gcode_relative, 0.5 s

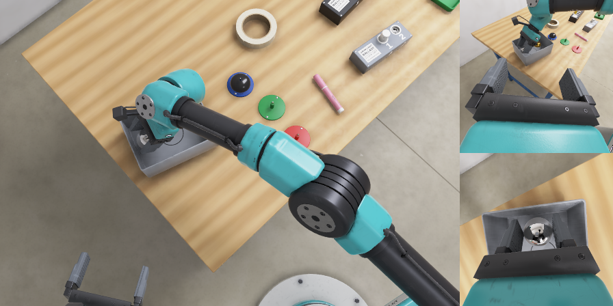R 797 162 66, 4 64 -76, 100 -5 0, 53. L 529 305 272, 72 -63 -28, -68 -72 -12, 94. Camera 427 122 977, 24 -13 -96, -51 -86 -2

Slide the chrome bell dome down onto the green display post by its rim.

T1 G91 G1 X-14.9 Y-59.2 Z59.6 A0.0 B-0.1 C-6.8 S43.8
